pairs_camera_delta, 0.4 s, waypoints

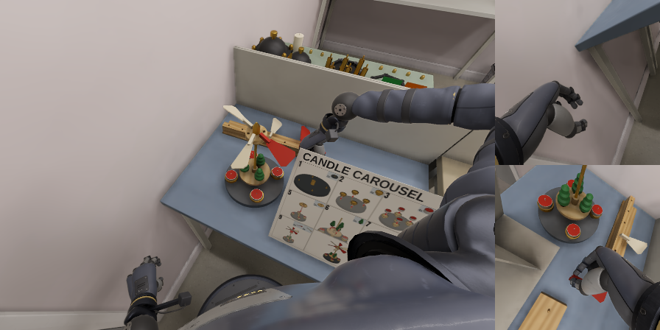R 225 1 707, 30 78 55, -83 -6 55, 0, tips 15 38 124, 16 57 125, 7 44 63, -10 41 57, -22 41 52. L -281 337 659, -11 36 93, 43 86 -28, 30, tips 15 -24 124, 23 -69 125, 7 -69 125, -10 -40 66, -21 -39 60. Base. Head -21 55. Camera 1420, 0 -57 -82

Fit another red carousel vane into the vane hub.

R: position x=-98 y=-101 z=-81 rotation rx=+9.5 ry=-10.3 rz=+6.6 thumb thumb_x=+1 thumb_y=+8 thumb_z=-3 index index_x=+2 index_y=-7 index_z=-2 middle middle_x=+0 middle_y=+1 middle_z=-1 ring ring_x=-1 ring_y=+3 ring_z=-2 little little_x=+0 little_y=+0 little_z=+0 | L: position x=+0 y=+0 z=+0 thumb thumb_x=+0 thumb_y=+0 thumb_z=+0 index index_x=+0 index_y=+0 index_z=+0 ring ring_x=+0 ring_y=+0 ring_z=+0 little little_x=+0 little_y=+0 little_z=+0 | head pan=+0.2 tilt=+0.0
